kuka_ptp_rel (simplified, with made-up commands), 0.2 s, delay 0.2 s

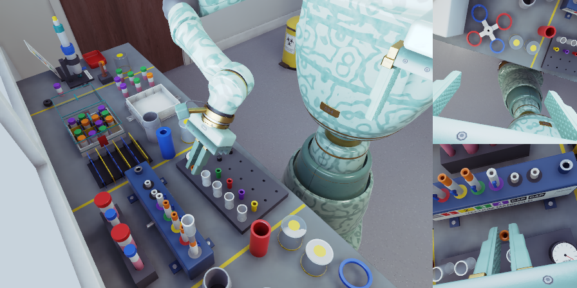R joints 88 26 -98 105 74 -93 117, 545 -87 119, 54 -3 -84, -5 -100 0, 12. L joints 142 47 -110 99 164 -124 92, 444 258 410, 0 0 -100, 0 -100 0, 110. Torso joints 321. Base. Camera 768 296 657, -41 -55 -73, -77 64 -4

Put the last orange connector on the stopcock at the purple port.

R: PTP_REL {A1 0.13, A2 -3.06, A3 0.93, A4 -9.69, A5 0.62, A6 3.98, A7 -6.92}
R: GRIP(8.4)
